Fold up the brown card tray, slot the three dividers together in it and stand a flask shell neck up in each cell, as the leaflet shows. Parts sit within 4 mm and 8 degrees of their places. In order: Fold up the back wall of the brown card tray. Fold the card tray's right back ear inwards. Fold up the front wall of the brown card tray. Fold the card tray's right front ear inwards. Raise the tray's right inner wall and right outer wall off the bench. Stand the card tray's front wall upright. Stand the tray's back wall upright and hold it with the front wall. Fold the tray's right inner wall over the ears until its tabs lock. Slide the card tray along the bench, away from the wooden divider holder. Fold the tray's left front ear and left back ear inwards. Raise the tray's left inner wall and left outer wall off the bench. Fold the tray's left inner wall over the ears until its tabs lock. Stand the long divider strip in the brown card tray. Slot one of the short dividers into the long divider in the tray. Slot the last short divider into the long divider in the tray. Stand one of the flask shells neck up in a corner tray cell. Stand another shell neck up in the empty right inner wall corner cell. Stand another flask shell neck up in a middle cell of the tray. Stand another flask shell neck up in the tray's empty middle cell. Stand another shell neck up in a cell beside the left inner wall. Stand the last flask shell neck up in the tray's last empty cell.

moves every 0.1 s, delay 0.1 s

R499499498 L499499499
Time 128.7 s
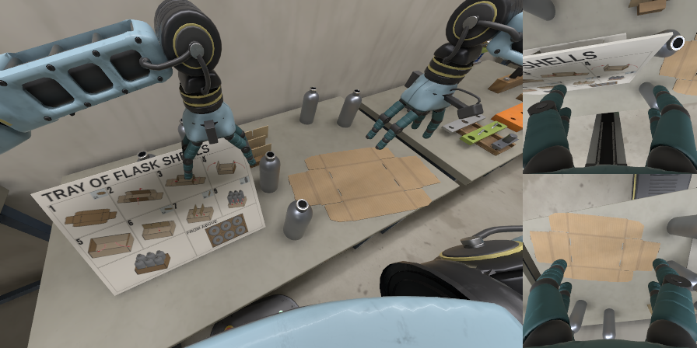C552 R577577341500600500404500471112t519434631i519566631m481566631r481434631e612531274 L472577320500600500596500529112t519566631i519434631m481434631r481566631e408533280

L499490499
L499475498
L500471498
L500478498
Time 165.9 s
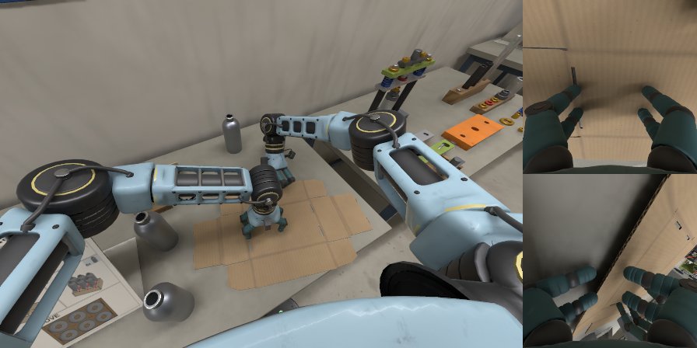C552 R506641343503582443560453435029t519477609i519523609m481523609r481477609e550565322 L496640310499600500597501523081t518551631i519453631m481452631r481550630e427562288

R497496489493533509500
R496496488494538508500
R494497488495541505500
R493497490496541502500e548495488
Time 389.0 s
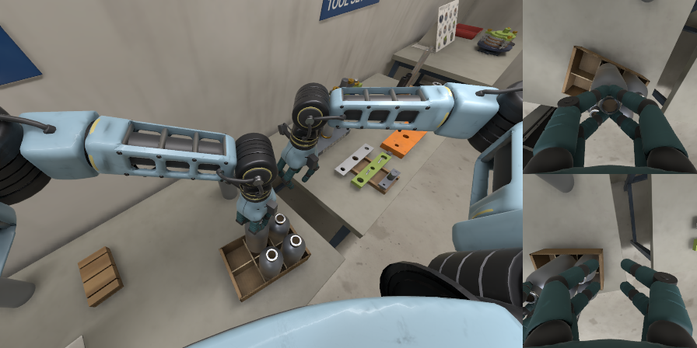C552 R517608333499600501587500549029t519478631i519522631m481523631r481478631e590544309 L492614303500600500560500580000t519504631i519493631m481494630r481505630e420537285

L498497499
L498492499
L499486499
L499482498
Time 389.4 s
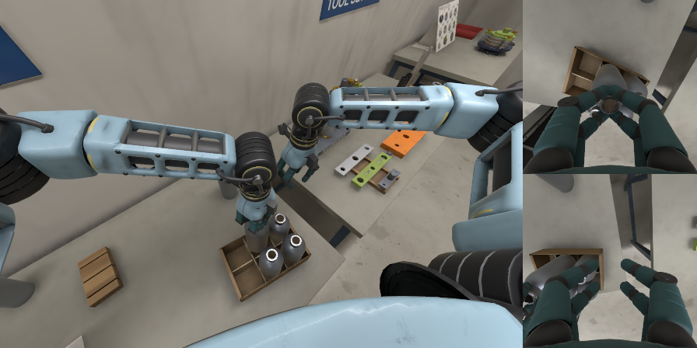C552 R517608333499600501587500549029t519478631i519522631m481523631r481478631e590544309 L491613303500600500560500580000t519504631i519493631m481494630r481505630e420537285

L500486498
hold
L500496499
hold
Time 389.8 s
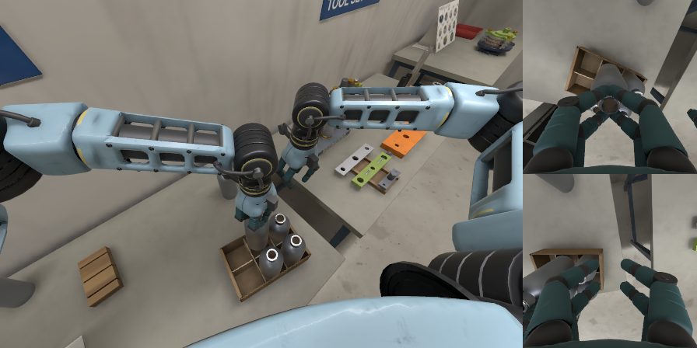C552 R517608333499600501587500549029t519478631i519522631m481523631r481478631e590544309 L491609303500600500560500580000t519504631i519493631m481494630r481505630e420535284

hold
L499499498
L499499498
hold
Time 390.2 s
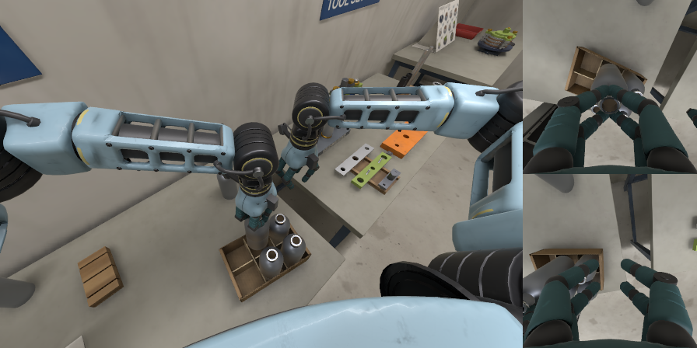C552 R517608333499600501587500549029t519478631i519522631m481523631r481478631e590544309 L492609303500600500560500580000t519504631i519493631m481494630r481505630e420535284

L501499498
L504500496
L505501495
hold
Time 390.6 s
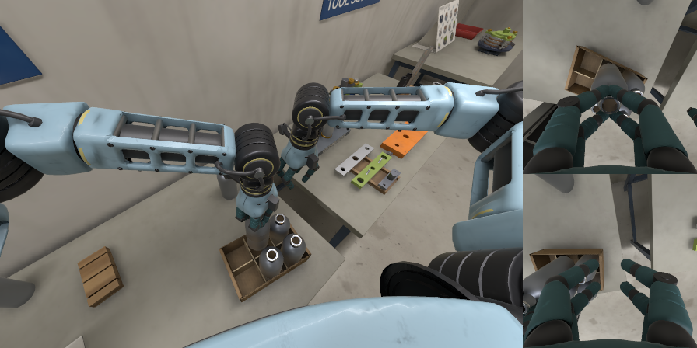C552 R517608333499600501587500549029t519478631i519522631m481523631r481478631e590544309 L492609303500600500560500580000t519504631i519493631m481494630r481505630e420535284

L501503497
L499508498
L498510500
L497508503
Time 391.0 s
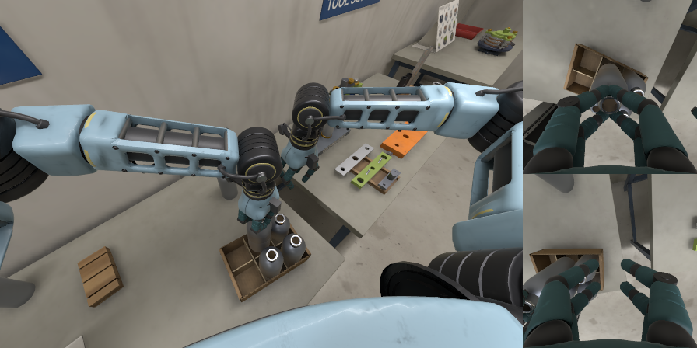C552 R517608333499600501587500549029t519478631i519522631m481523631r481478631e590544309 L493611302500600500560500580000t519504631i519493631m481494630r481505630e421535285

L497504503
L498502502
L498503500
L499505499
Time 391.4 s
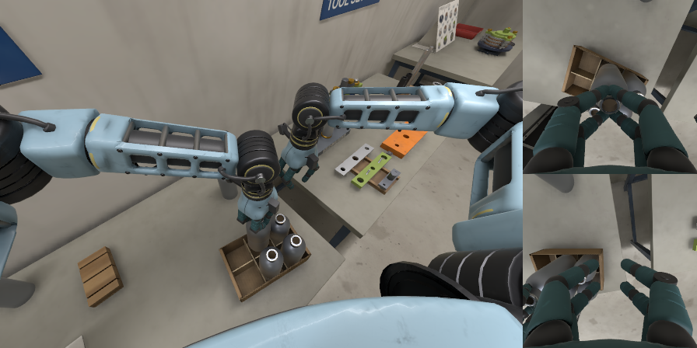C552 R517608333499600501587500549029t519478631i519522631m481523631r481478631e590544309 L492612304500600500560500580000t519504631i519493631m481494630r481505630e421536285

L499506499
hold
hold
hold
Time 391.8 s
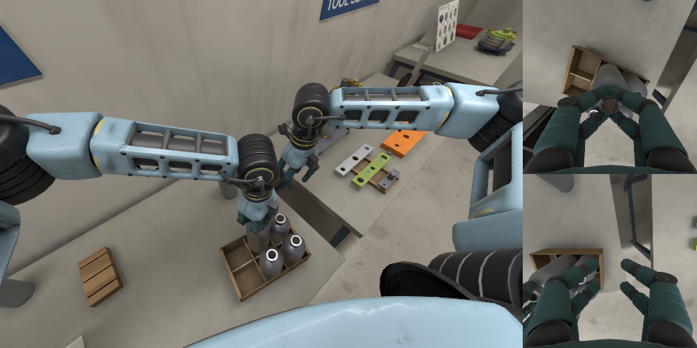C552 R517608333499600501587500549029t519478631i519522631m481523631r481478631e590544309 L492614304500600500560500580000t519504631i519493631m481494630r481505630e421537285

hold
L500512497
L500526497
L500536496
L499536497
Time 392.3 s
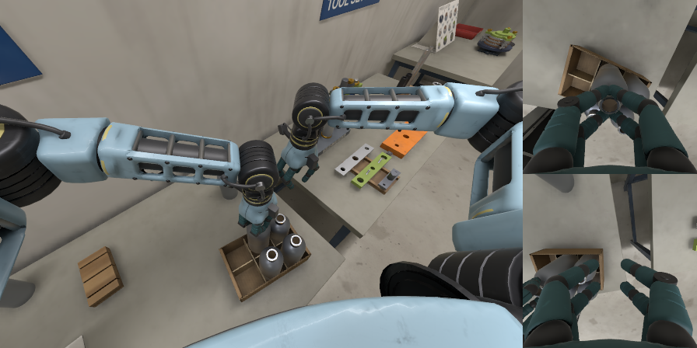C552 R517608333499600501587500549029t519478631i519522631m481523631r481478631e590544309 L492621303500600500560500580000t519504631i519493631m481494630r481505630e422541286

L499528497
L498519497e504508502
L498511496e502504501
L497505496
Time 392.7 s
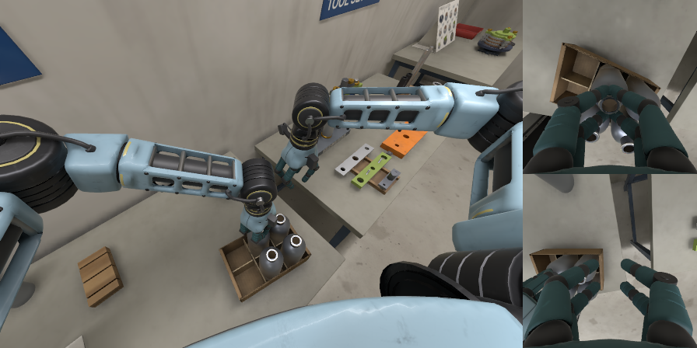C552 R517608333499600501587500549029t519478631i519522631m481523631r481478631e590544309 L492629303500600500560500580000t519504631i519493631m481494630r481505630e423544287

hold
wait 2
L499501499r500487493
Lt499498498i500507496m500506496r500495496
Lt499513500i500491499m500490500r500511500
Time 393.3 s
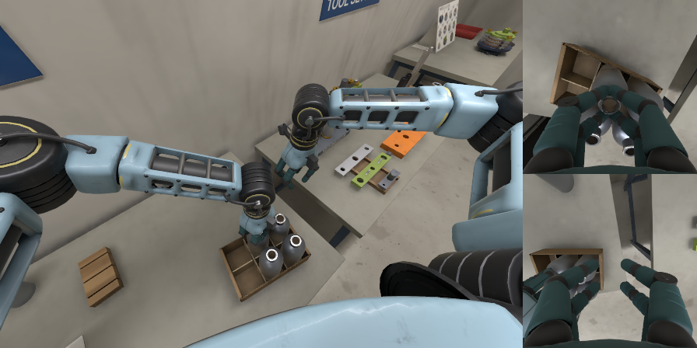C552 R517609333499600501587500549029t519478631i519522631m481523631r481478631e590544309 L492630302500600500560500580000t519504631i519493631m481494630r481505630e423544287

Lt499522501i500480500m500479501r500522501
Lt500522501i500478501m500478501r500523501
Li500483501m500483501r500517501
Li500492500m500492500r500507500
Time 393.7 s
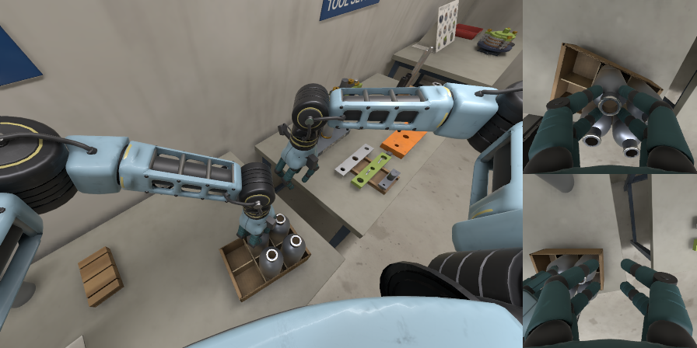C552 R517609333499600501587500549029t519478631i519522631m481523631r481478631e590544309 L492630302500600500560500580028t518523631i519479631m481479631r481521631e423544287

Lm500498500
hold
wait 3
L499498499
L499493499
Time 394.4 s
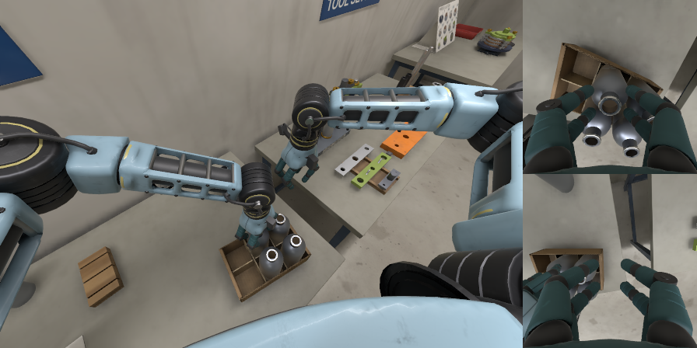C552 R517609333499600501587500549029t519478631i519522631m481523631r481478631e590544309 L492630302500600500560500580041t519529631i519471631m481472631r481528631e423544287

L499487499
L499476498
L498467501i500501500
L490464515
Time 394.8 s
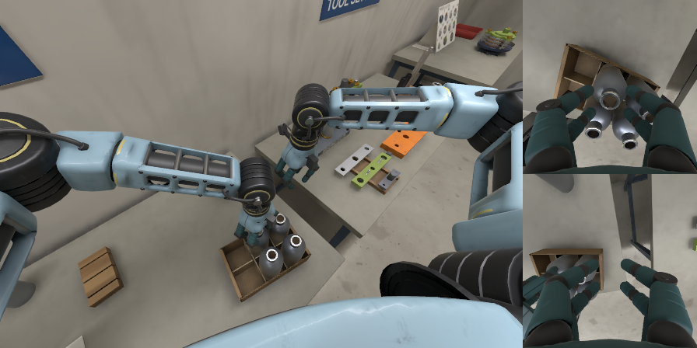C552 R517609333499600501587500549029t519478631i519522631m481523631r481478631e590544309 L492625302500600500560500580042t519529631i519471631m481472631r481528631e422543286

L481466533
L472477549
L467487559
L464496563
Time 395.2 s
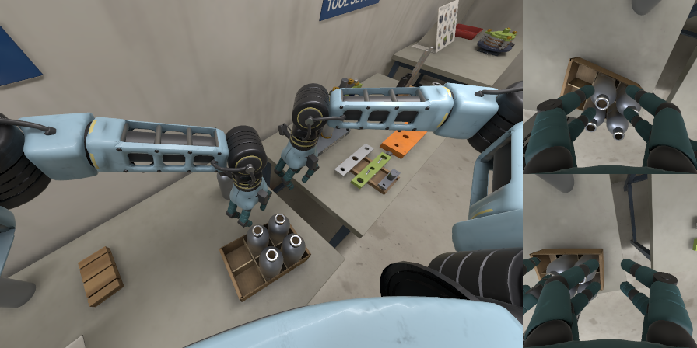C552 R517609333499600501587500549029t519478631i519522631m481523631r481478631e590544309 L486615313500600500560500580041t519529631i519472631m481472631r481528631e418539285

L463499564
R500499498 L463500564
L463500564
L463501564
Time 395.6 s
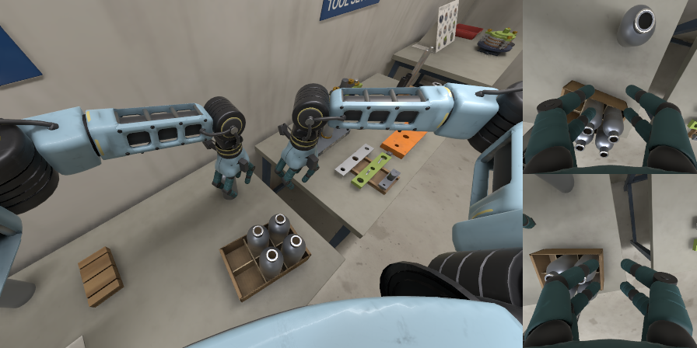C552 R517609333499600501587500549029t519478631i519522631m481523631r481478631e590544309 L474615334500600499560501580041t519529631i519472631m481472631r481528631e417542285

L464503562
L470510552
L478515538
L487514522
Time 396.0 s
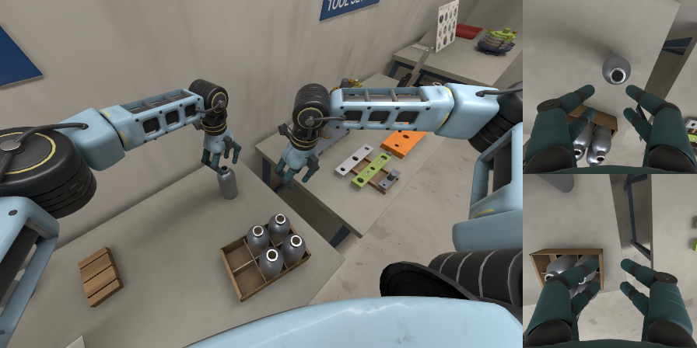C552 R517609332499600501587500549029t519478631i519522631m481523631r481478631e590544309 L464616353500600498560501580041t519529631i519472631m481472631r481528631e425548287

hold
hold
hold
hold
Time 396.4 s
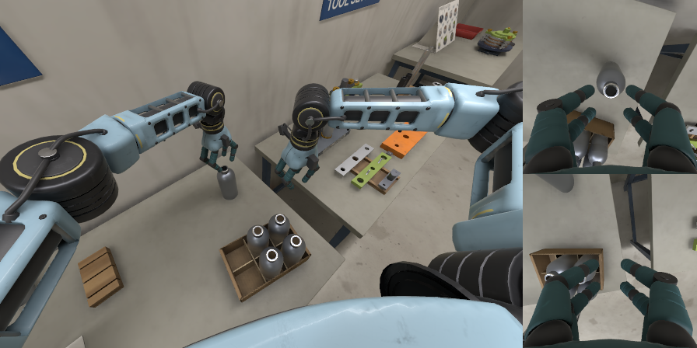C552 R517609332499600501587500549029t519478631i519522631m481523631r481478631e590544309 L461619358500600499560501580041t519529631i519472631m481472631r481528631e431552288

hold
L499508499t500495500i500505500m500505500r500495500
L500517500
L500526500t500495500m500505500
L500528500t500495500i500504500m500505500r500495500
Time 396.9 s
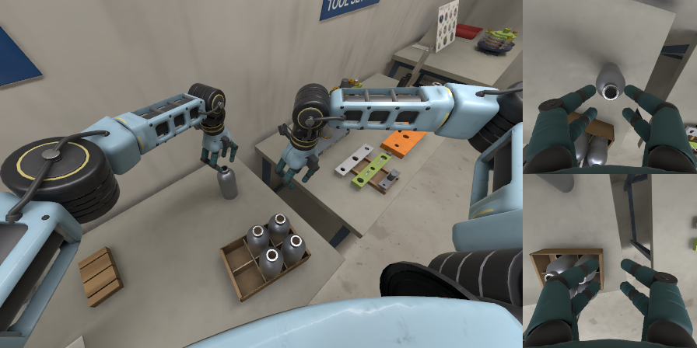C552 R517609332499600501587500549029t519478631i519522631m481523631r481478631e590544309 L461621358500600500560500580034t519525631i519475631m481475631r481525631e431554288

L499523499t500495500i500504500m500505500r500495500
L499517499t500495500i500504500m500505500
Lt500495500i500504500m500505500r500496500
Lt500495500i500504500m500505500r500496500
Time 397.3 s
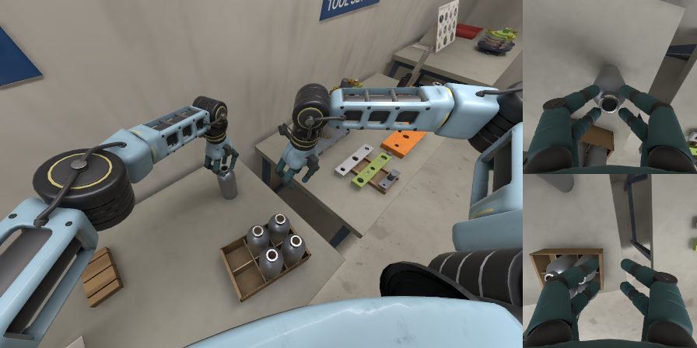C552 R517609332499600501587500549029t519478631i519522631m481523631r481478631e590544309 L461630358500600500560500580024t519520631i519479631m481480631r481520631e435559288

Lt500495500i500504500m500505500r500496500
Lt500495500i500504500m500505500r500496500
Lt500495500i500504500m500505500r500496500
Lt500495500i500504500m500505500r500496500
